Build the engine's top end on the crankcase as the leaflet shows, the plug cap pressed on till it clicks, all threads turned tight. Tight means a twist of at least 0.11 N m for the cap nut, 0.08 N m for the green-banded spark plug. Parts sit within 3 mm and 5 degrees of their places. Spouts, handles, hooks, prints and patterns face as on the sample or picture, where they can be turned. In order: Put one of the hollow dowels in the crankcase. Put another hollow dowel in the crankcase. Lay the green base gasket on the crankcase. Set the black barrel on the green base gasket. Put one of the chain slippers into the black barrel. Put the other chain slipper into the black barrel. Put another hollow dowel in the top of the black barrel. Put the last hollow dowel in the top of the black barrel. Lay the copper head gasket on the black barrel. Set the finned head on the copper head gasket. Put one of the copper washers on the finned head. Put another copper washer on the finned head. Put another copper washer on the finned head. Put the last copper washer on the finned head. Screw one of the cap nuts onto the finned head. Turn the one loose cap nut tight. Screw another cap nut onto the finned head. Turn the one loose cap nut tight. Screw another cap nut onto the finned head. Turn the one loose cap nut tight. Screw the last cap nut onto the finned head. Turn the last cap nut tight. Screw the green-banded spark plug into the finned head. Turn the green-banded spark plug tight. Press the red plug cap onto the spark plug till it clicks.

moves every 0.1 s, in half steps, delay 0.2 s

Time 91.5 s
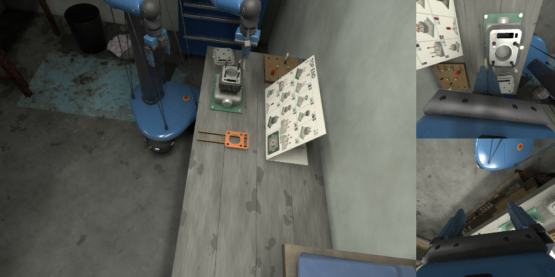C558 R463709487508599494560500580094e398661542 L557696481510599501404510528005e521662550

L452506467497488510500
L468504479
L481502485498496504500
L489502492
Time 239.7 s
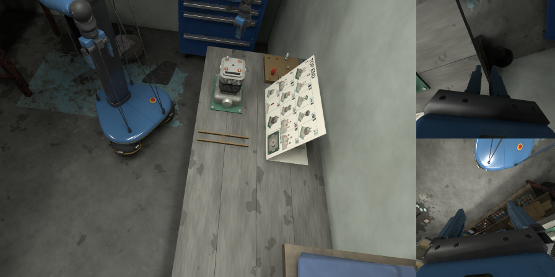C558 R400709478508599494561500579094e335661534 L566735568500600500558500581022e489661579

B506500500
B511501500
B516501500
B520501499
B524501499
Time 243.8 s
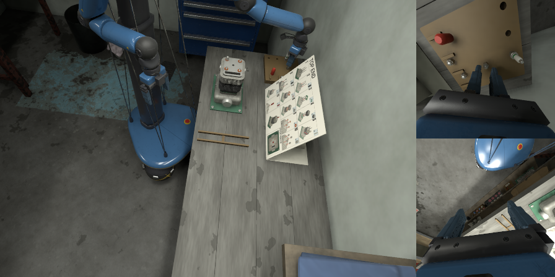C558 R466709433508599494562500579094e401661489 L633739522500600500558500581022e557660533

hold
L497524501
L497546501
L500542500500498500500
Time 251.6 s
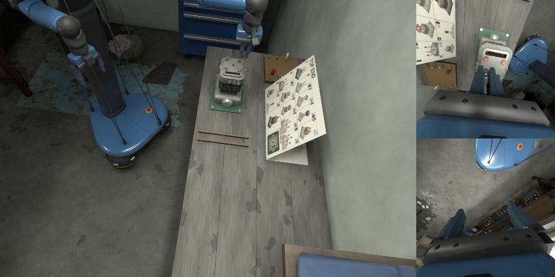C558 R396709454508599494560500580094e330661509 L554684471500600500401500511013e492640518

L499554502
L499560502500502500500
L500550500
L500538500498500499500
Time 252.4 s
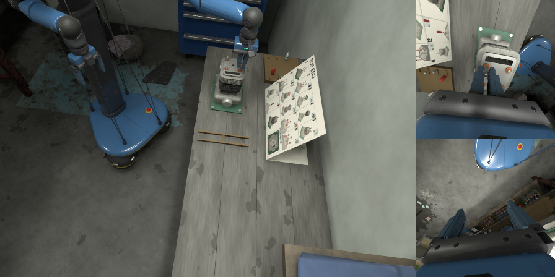C558 R396709454508599494560500580094e330661509 L554700471500600500401500512013e490642520

hold
hold
L500508500
L499518502
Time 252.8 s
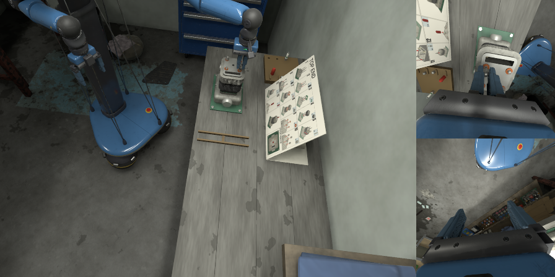C558 R396709454508599494560500580094e330661509 L554700471500600500401500512013e490642520

L499520502
L500516500
L500508500
hold
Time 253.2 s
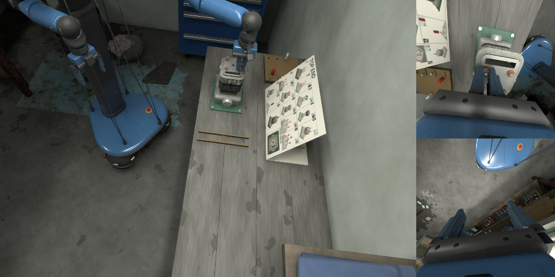C558 R396709454508599494560500580094e330661509 L554704471500600500401500512013e490642520

hold
L500504500500548500500
L500504500500594500500
L500504500500608500500
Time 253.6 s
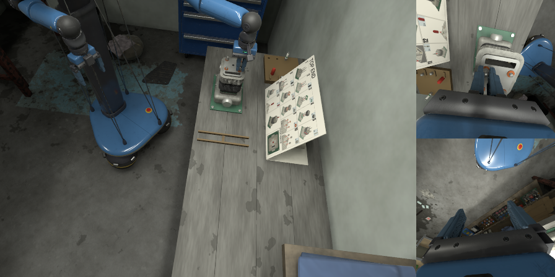C558 R396709454508599494560500580094e330660509 L554704472500600500401500517013e490642520

L500504500500610500500
L500504500500612500500
L500504500500612500500
L500504500500612500500
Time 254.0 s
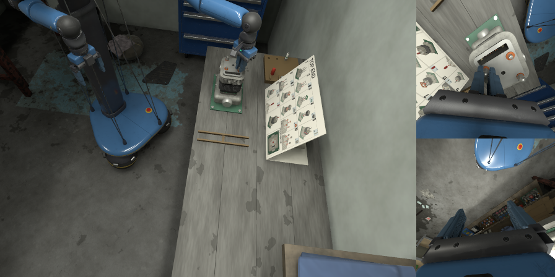C558 R396709454508599494560500580094e330661509 L554704471500600500445500583013e491642520

L500504500500612500500
L500504500501612498500
L499504502501610498500
L499504502500612500500
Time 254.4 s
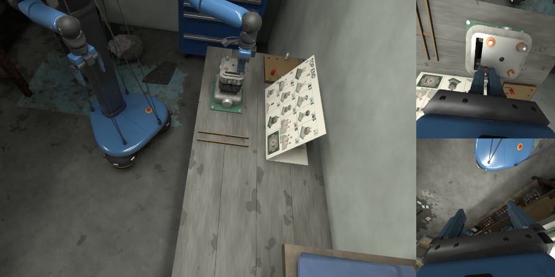C558 R396709454508599494560500580094e330661509 L554704471500600500525500597013e491642520

L499504502500612500500
L499504502500610500500
L499504502500612500500
L501504503501612498500
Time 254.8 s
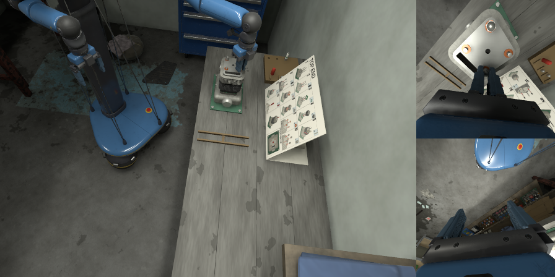C558 R396709454508599494560500580094e330661509 L554704471500600499589500546013e490642520

L501504503501612498500
L501504503501612498500
L501504503500612500500
L501504503500610500500
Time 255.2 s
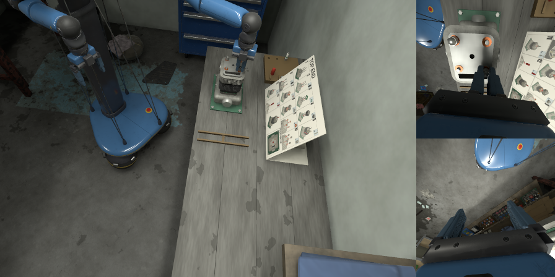C558 R396709454508599494560500580094e330661509 L554704471500600500593500464013e490642520

L502504501501610498500
L502504501501612498500
L502504501501612498500
L502502501500612500500
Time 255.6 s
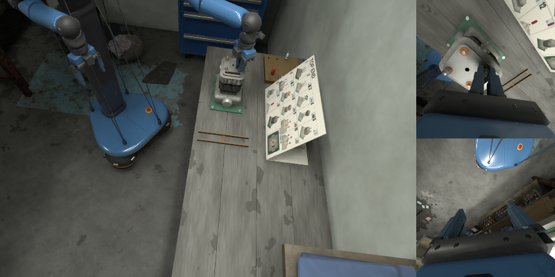C558 R396709454508599494560500580094e330661509 L554704471500600500537500407013e491642520

L502502501500604500510
L502502501498564499509
L502502501498522499500
hold
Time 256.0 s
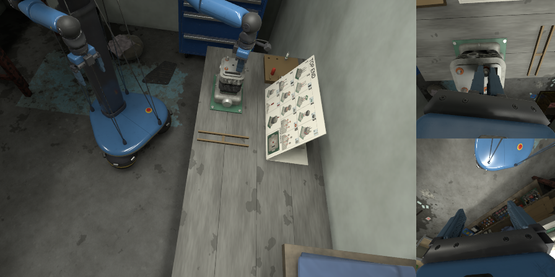C558 R396709454508599494560500580094e330661509 L554704471500600500461500408013e491642520

hold
L502502501500500500500
hold
hold
hold
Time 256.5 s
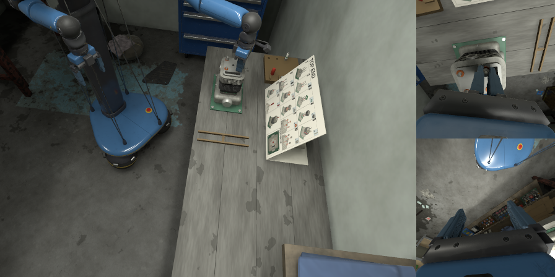C558 R396709454508599494560500580094e330661509 L554704471500600500457499410015e490642520

hold
hold
hold
L500498500500452500500
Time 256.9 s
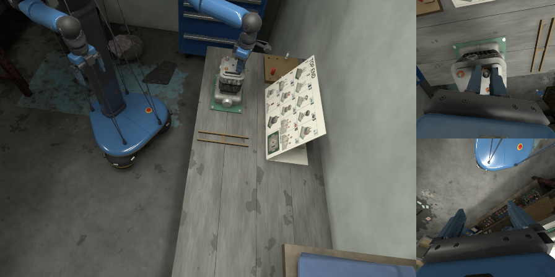C558 R396709454508599494560500580094e330661509 L554705472500600500457499410022e491642520

L501498498500404500500
L501498498500386500500
L500498500500386500500
L498498499500386500500
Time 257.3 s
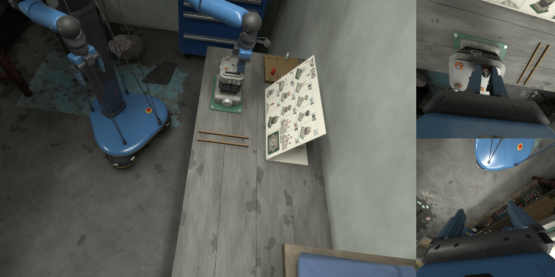C558 R396709454508599494560500580094e330661509 L554704471500600499502499400022e490642520

L498498499500386500500
L500500500499386502500
L499500502499384502500
L500500500500384500500
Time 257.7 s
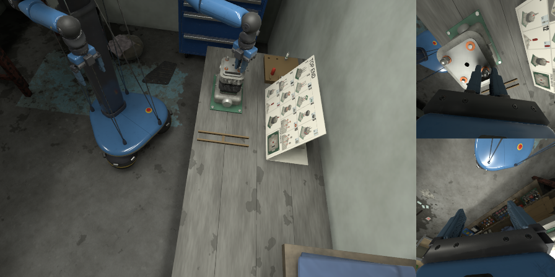C558 R396709454508599494560500580094e330661509 L554704471500600500578499437022e490642520

L500500500500386500500
L500498500499386502500
L500498500499386502500
L500500500500386500500
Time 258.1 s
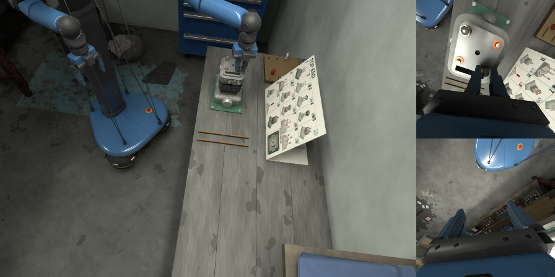C558 R396709454508599494560500580094e330661509 L554704471500600499598500520022e490642520

L499500502500386500500
L499500502499384502500
L500500500499384502500
L500500500500386500500
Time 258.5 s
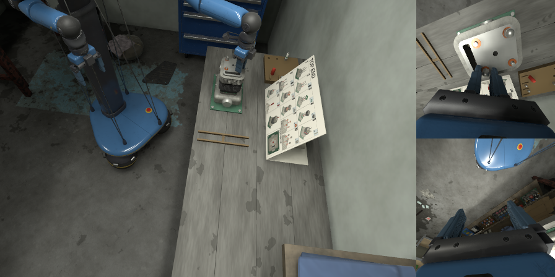C558 R396709454508599494560500580094e330661509 L554704471500600499548500588022e490642520

L500498500500386500500
L500498500499386502500
L500500500499386502500
L500500500500384500500
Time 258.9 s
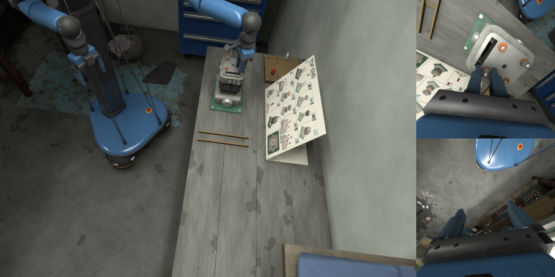C558 R396709454508599494560500580094e330661509 L554704471500600500464501593022e490642520

L500500500500386500500
L500500500500386500500
L500500500500394500478
L500498500500434500500
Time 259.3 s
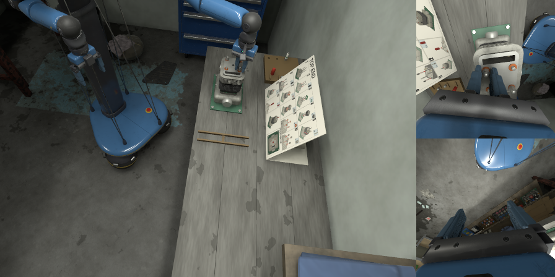C558 R396709454508599494560500580094e330661509 L554704471500600500405500532022e490642520

L500498500500476500500
hold
hold
L500500500
